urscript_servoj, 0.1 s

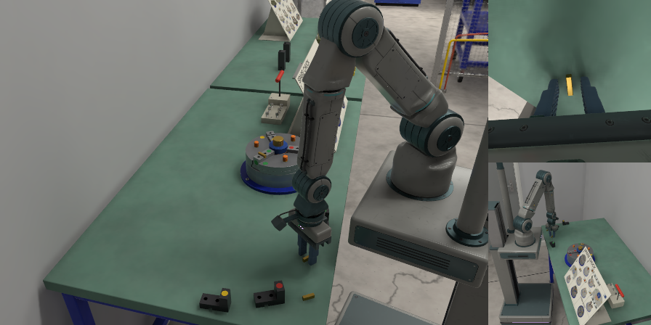R joints -53 37 1 138 -4 5 -5, 254 261 857, 0 0 -100, 89 -46 0, 30. Torso joints 595. Base. Camera -47 1029 1679, 44 -71 -55, -86 -51 -4
servoj([-0.9195, 0.6474, 0.0119, 2.4127, -0.0776, 0.0818, -0.0816])
rq_move(186)
set_torso([0.595])
set_base([0.000, 0.000, 0.0000])

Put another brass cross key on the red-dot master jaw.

servoj([-0.9201, 0.6482, 0.0117, 2.4115, -0.0775, 0.0826, -0.0813])
rq_move(255)
